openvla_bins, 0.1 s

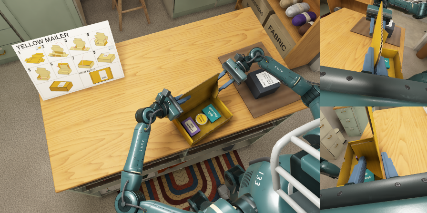R 250 -92 1099, -77 62 12, -57 -77 29, 34. L 108 -39 1011, 77 -35 53, 55 79 -28, 3. Base. Camera 1139, 0 -38 -92

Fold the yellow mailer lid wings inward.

121 132 126 128 128 128 79 128 128 128 128 128 128 0 128 128 128
